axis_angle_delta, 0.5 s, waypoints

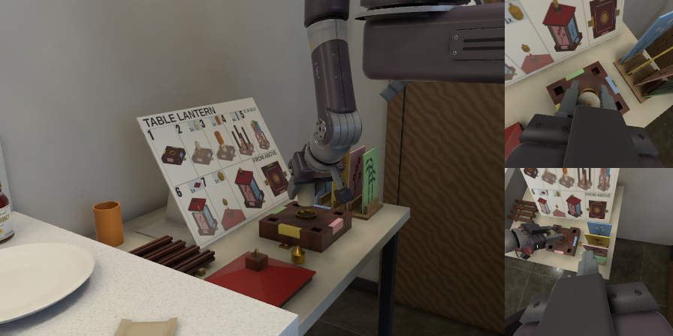R 324 -169 287, 54 40 -74, 59 -81 -1, 0. L 376 51 96, 64 -26 -72, -39 -92 -2, 39. Base. Camera -243 681 387, 75 -60 -26, -63 -78 -3

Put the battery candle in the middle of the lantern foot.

right position: 0.0 0.0 0.0; rotation: -0.69 -0.70 0.19 0.1; gripper: 0.0
left position: -0.3 -0.8 -0.3; rotation: -0.03 0.06 -1.00 2.6; gripper: 2.6
base: 0.1 0.1 0.0
